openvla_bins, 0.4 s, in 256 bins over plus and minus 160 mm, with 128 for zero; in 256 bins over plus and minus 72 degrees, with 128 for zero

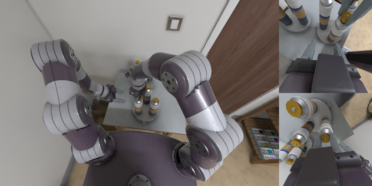R -8 27 697, 0 55 84, -62 66 -43, 30. L -112 25 740, 69 25 68, 23 82 -52, 62. Base. Camera 842, 0 -54 -84

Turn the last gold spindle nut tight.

128 129 128 128 131 131 56 128 128 128 128 128 128 168 128 128 128
